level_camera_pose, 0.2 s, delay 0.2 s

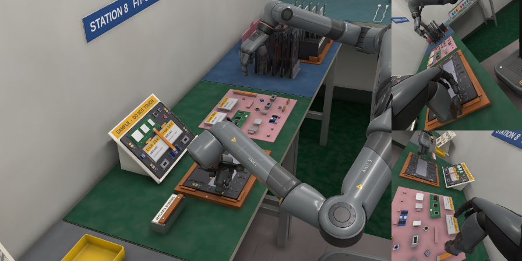R 176 723 1559, 0 100 0, -88 0 -47, 39, tips 17 8 124, 27 84 125, 6 44 75, -13 40 67. L 38 832 1018, 0 100 0, -29 0 -96, 0, tips 16 -35 109, 25 -56 110, 6 -45 63, -14 -42 57. Base. Camera 869, -3 53 85, 100 5 0
R544681640500600500412500453039t500500500i500500500m500500500r500500500 L509708504500600500471500404000t500500500i500500500m500500500r500500500 B500500500

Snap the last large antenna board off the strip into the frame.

Ri500501500 L510711505500600500471500404000t502491496i499508495
